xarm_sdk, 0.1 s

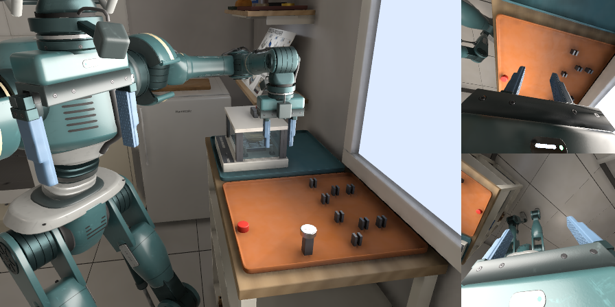R 356 -217 342, 0 0 -100, 0 -100 0, 110. L 380 320 171, 0 0 -100, 79 61 0, 52. Base. Camera 683 -456 501, -46 79 -40, 87 49 -2
right.set_servo_cartesian([355.5, -216.9, 341.9, 180.0, -0.1, 0.0])
right.set_gripper_position(850)
left.set_servo_cartesian([380.0, 320.2, 171.4, -179.9, -0.2, 127.8])
left.set_gripper_position(398)
base.move(0.0, 0.0, 0.0)

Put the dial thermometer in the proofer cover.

right.set_servo_cartesian([355.6, -217.0, 341.6, 180.0, 0.0, 0.0])
left.set_servo_cartesian([413.6, 277.2, 161.4, -179.9, 0.0, 127.7])
